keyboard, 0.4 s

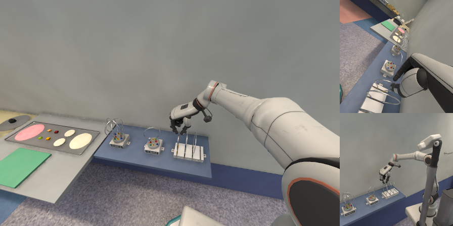R 53 493 438, 1 100 0, -96 1 27, 0, tips 21 50 177, 23 82 178, 9 62 105, -14 57 94, -30 55 84. Base. Camera 691, 0 63 78, 100 0 0

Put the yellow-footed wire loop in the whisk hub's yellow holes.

> d1 f14 x1 thumb 1 8 0 index 1 -7 0
